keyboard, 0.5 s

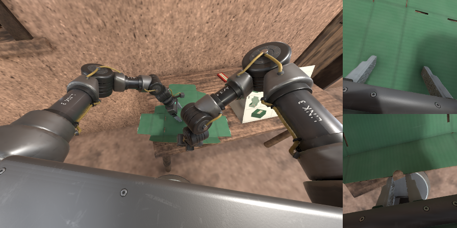R 76 595 221, -6 99 15, 100 6 0, 24. L 58 632 451, 51 86 -3, -6 0 -100, 95. Base. Head 8 55. Camera 650, 0 82 58, 100 0 0

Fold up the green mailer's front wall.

R> d19 r17 w66 k2 q5 j18 x24 L> a1
